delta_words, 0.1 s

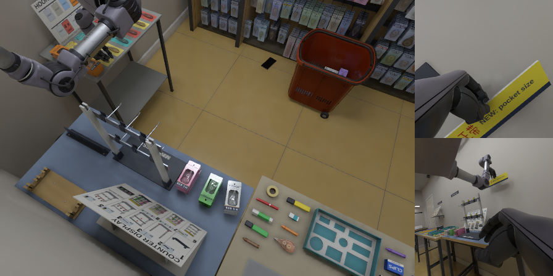R -517 930 991, 74 46 -49, -24 -50 -83, 22, tips 15 28 124, 22 66 125, 5 65 126, -11 40 66, -27 37 59. L -618 462 290, -19 92 -35, 52 40 76, 0, tips 15 -41 123, 21 -55 126, 5 -55 126, -11 -55 122, -29 -49 108. Base. Camera 1072, -1 88 48, 100 1 0

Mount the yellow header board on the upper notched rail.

R right 2 away 1 tipaway 0t500500500i500500500m500500500r500500500l500500500 L right 1 away 1 tipaway 0t504468481i498523489m500510494r500503499l499500500 B477508501
